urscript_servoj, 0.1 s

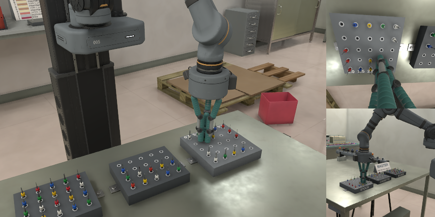R joints 17 -34 55 92 -10 38 -30, 599 79 42, -1 0 -100, 61 -79 0, 6. Torso joints 795. Camera 1087 -406 484, -73 51 -46, 58 81 -1
servoj([0.2930, -0.6016, 0.9684, 1.6124, -0.1682, 0.6579, -0.5206])
rq_move(243)
set_torso([0.795])

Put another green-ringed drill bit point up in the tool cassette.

servoj([0.2929, -0.6015, 0.9643, 1.6136, -0.1691, 0.6613, -0.5215])
rq_move(255)
